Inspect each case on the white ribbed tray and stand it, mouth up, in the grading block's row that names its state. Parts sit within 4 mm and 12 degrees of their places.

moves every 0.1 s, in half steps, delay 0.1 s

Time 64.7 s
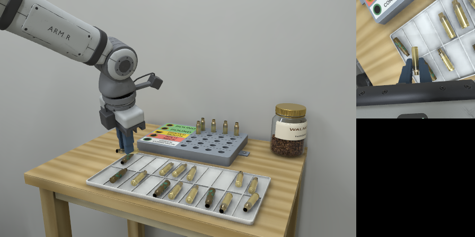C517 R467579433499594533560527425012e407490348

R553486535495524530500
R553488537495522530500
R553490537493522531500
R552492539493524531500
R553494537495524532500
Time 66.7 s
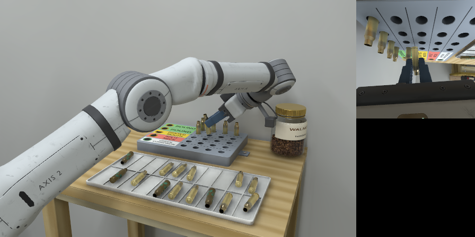C517 R518576474435562545452513413012e478540396

R509508523495520528500
R505506515496516524500
R500502508499510514500
hold
hold
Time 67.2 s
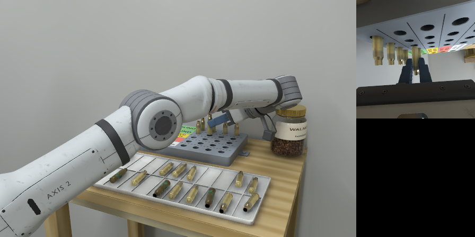C517 R520578478431550552439499421012e482549397

R500500500
hold
R500504500
R500508500
R500512500
R500512500
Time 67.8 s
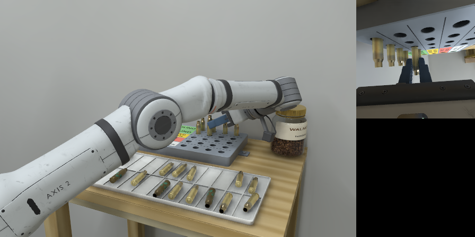C517 R520579478431550552439500421012e482549397

R498510500
R498510500
R500510500
R500512500
R500512500
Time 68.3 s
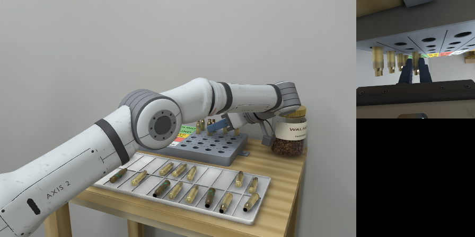C517 R520582479431550552439500421012e482549397

R498510500
R500508500
R500506500500500500507
hold
hold
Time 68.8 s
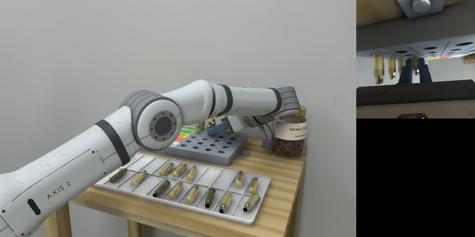C517 R520585479431550553439500421012e482549397

hold
hold
hold
hold
hold
R503494495499498498500
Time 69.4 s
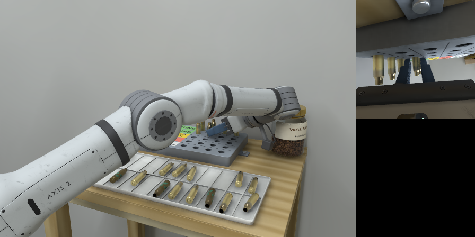C517 R520585479431550552439499421019e482549397

R509488488497496495500
R512486484495490488500
R510486482492484484500
R506484477491482479500
R505484468491482479500
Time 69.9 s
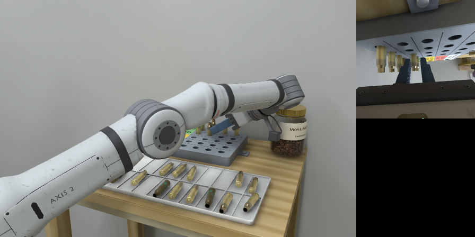C517 R522582475432559544446501416019e484554398

R502482464492480480500
R501488463492480480500
R496488464492480480500
R491484461492480480500
R491490461494480480500
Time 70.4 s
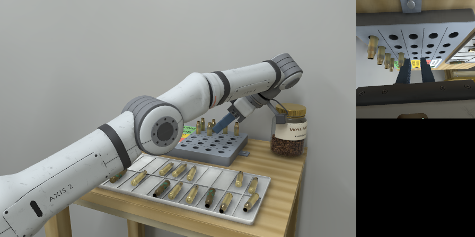C517 R522578466438573528461503408019e483552399

R491492461494480480500
R487492460495480478500
R488494462495480478500
R486494462494478480500
R486494462496478481500
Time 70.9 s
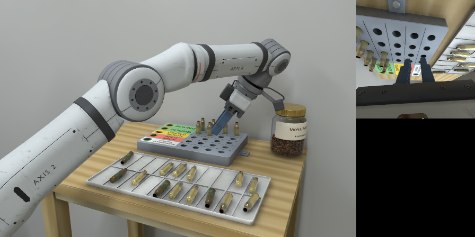C517 R520577456449584515479504402019e474535395

R486496464496478481500
R484496463498478481500
R484498463498476481500
R484498463498476481500
R484496463500476484500
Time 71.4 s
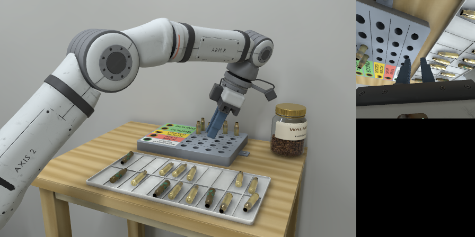C517 R516576447462592504501504400019e464521390

R484498463500476484500
R484498463499476485500
R482498465501474488500
R484500465501474488500
R482502465502474490500
